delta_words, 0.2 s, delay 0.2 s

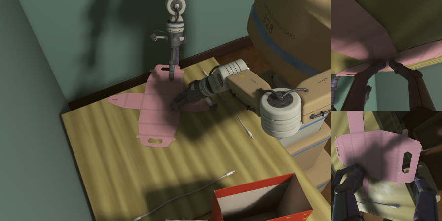R -35 933 887, -7 87 -50, 11 50 86, 121, tips 0 -69 146, 0 68 147. L -33 945 755, -68 70 22, -44 -14 -89, 6, tips 0 13 146, 0 -9 144. Base. Camera 960, -6 80 60, 100 7 0

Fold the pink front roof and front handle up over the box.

R left 2 up 57 near 18 close 1t500500499i500500499 L down 5 near 2 tipnear 1 open 11t500500500i500490505 B500500500
